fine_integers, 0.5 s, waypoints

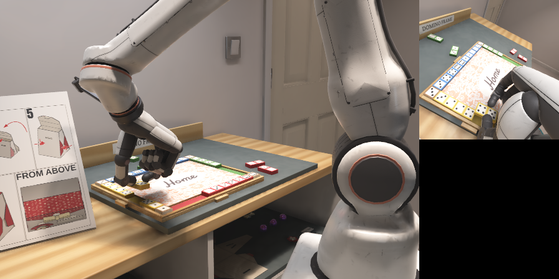R 535 -73 58, 23 2 -97, -34 -94 -10, 9, tips 25 45 155, 26 85 157, 9 64 89, -14 61 79, -31 60 72. Base. Camera 50 648 372, 39 -89 -24, -92 -40 -2
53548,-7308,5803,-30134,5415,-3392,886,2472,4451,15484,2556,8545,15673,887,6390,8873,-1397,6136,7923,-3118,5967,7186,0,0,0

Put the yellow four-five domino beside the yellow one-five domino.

53313,-5936,4494,-29947,5774,-3211,0,2545,5102,15241,2651,7932,15406,884,6393,8865,-1415,6172,7896,-3065,5965,7187,1,-1,2
